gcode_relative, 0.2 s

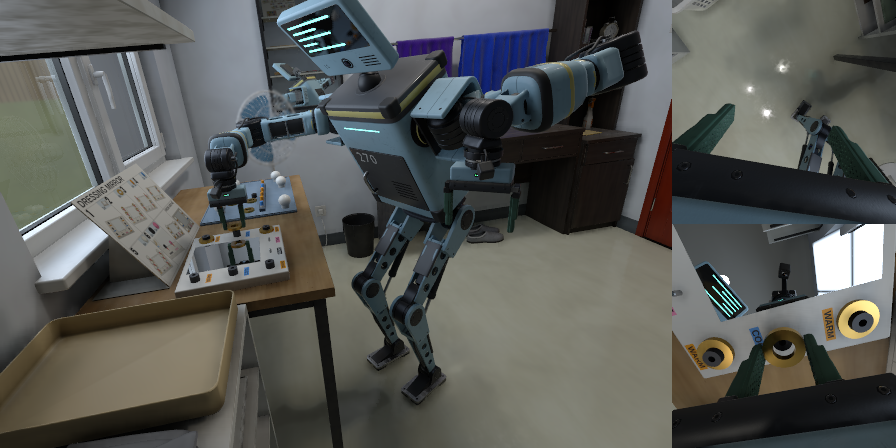R 555 -194 70, 0 0 -100, 91 -41 0, 46. L 237 460 172, -1 1 -100, 41 -91 -1, 110. Base. Camera 840 856 474, -50 -78 -39, -82 57 -9

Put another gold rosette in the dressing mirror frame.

T1 G91 G1 X0.3 Y1.1 Z-3.5 A0.0 B0.0 C0.0 S37.4
